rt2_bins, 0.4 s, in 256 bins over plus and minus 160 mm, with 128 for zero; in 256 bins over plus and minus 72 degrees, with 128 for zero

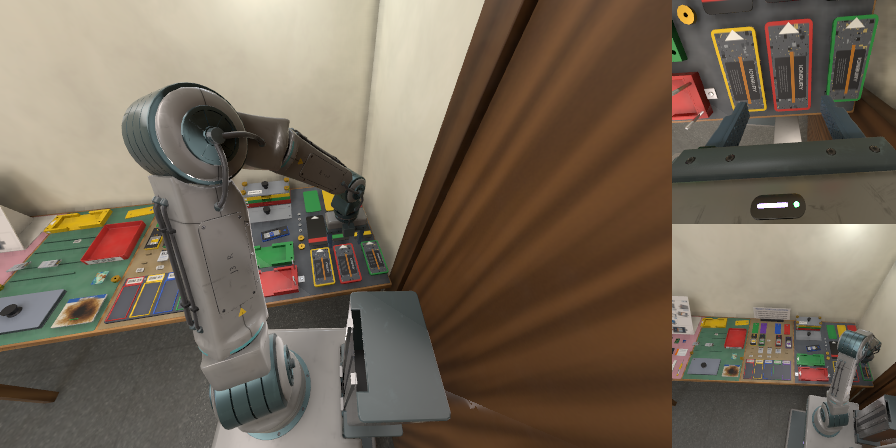R -115 -369 143, 0 0 -100, -99 -17 0, 82. Base. Head -91 47. Camera -78 70 704, -1 -68 -74, -100 2 0

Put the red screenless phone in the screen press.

0 125 128 67 128 128 127 65 128 128 128 128 128
